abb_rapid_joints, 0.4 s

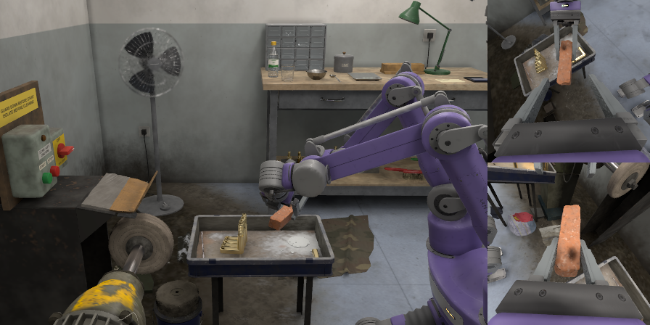R joints 38 20 136 63 86 67, 401 -288 300, 49 66 -56, 86 -48 19, 40. L joints -20 22 105 43 76 73, 427 -175 374, -16 -71 -69, -91 38 -18, 80. Torso joints 116. Camera 524 1063 971, 1 -94 -34, -100 -1 0
T_ROB_R: MoveAbsJ [38.0,19.6,135.6,63.4,86.2,67.4], vmax, fine, tool0;
T_ROB_R: g_MoveTo 40.1;
T_ROB_L: MoveAbsJ [-20.1,21.5,105.0,43.3,76.5,72.5], vmax, fine, tool0;
T_ROB_L: g_MoveTo 80.0;
Set_torso [116.4];

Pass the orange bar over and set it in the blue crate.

T_ROB_R: MoveAbsJ [38.6,19.6,136.0,63.5,88.5,65.9], vmax, fine, tool0;
T_ROB_R: g_MoveTo 30.2;
T_ROB_L: MoveAbsJ [-23.4,24.9,107.0,40.0,75.7,72.0], vmax, fine, tool0;
